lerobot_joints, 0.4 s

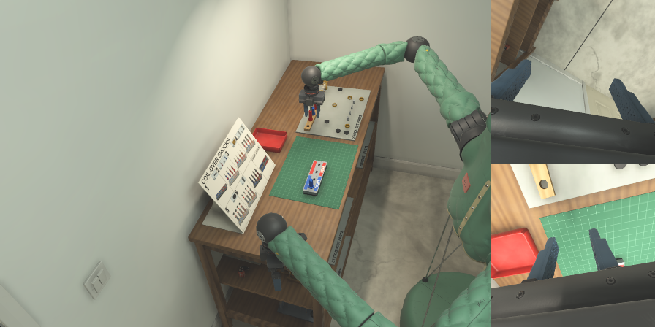R joints -34 97 35 106 96 -89 -51, 637 -643 152, 0 1 -100, -94 34 0, 44. L joints 91 46 -77 96 92 -103 50, 821 257 231, 0 0 -100, 0 100 0, 110. Torso joints 583. Base. Camera 755 1018 1395, 10 -73 -67, -99 -3 -12
{"right_j1.pos": -33.8, "right_j2.pos": 97.2, "right_j3.pos": 35.2, "right_j4.pos": 105.6, "right_j5.pos": 96.4, "right_j6.pos": -89.0, "right_j7.pos": -50.6, "right_grip.pos": 40, "left_j1.pos": 91.3, "left_j2.pos": 46.1, "left_j3.pos": -77.1, "left_j4.pos": 95.7, "left_j5.pos": 92.0, "left_j6.pos": -103.4, "left_j7.pos": 50.0, "left_grip.pos": 100, "t1.pos": 582.6, "forward.pos": 0.0, "left.pos": 0.0, "turn_left.pos": 0.0}

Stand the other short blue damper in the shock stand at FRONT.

{"right_j1.pos": -30.4, "right_j2.pos": 93.0, "right_j3.pos": 34.0, "right_j4.pos": 98.1, "right_j5.pos": 93.0, "right_j6.pos": -92.7, "right_j7.pos": -60.5, "right_grip.pos": 40, "left_j1.pos": 91.2, "left_j2.pos": 46.1, "left_j3.pos": -77.2, "left_j4.pos": 95.7, "left_j5.pos": 92.0, "left_j6.pos": -103.3, "left_j7.pos": 49.9, "left_grip.pos": 100, "t1.pos": 582.6, "forward.pos": 0.0, "left.pos": 0.1, "turn_left.pos": 0.0}
